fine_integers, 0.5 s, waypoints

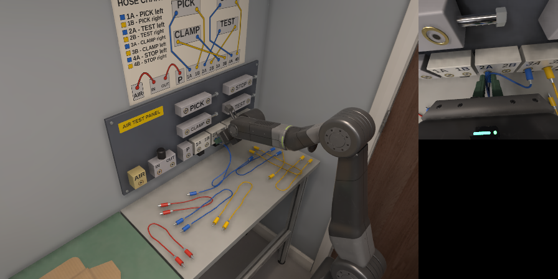R 698 -75 124, 70 0 -72, 0 -100 0, 13. Base. Camera 33 640 804, 58 -58 -57, -70 -71 0
69769,-7491,12396,-29100,-62,-11768,1255,0,0,0

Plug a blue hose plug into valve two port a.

69826,-7506,12321,-29030,-61,-11936,0,19,0,1
